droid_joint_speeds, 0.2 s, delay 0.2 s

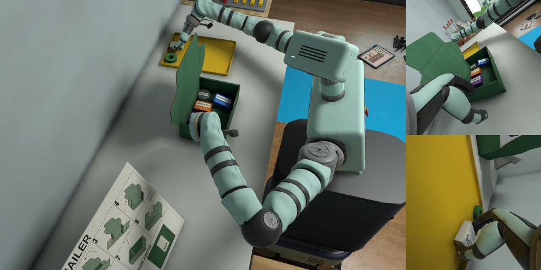R joints 84 55 -29 39 125 -86 -82, 766 -360 821, 56 -2 -83, 4 100 0, 42, tips 13 9 105, 17 62 106, 4 66 105. L joints 104 94 -61 120 144 -74 8, 477 187 942, -8 -3 -100, -41 91 0, 40, tips 13 -13 104, 17 -66 105, 3 -66 105. Torso joints 86. Base. Camera 326 817 1812, 16 -58 -80, -96 -27 1

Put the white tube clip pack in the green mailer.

[0.23, 0.05, 0.00, -0.04, 0.03, -0.23, 0.22, 0.71, 0.005, 0.077, -0.015, 0.000, -0.047, -0.014, 0.000, -0.025, -0.010, 0.00, -0.01, 0.00, 0.00, 0.00, 0.00, 0.00, 0.50, 0.000, 0.000, 0.000, 0.000, 0.000, 0.000, 0.000, 0.000, 0.000, 0.000, 0.000, 0.000, 0.00]
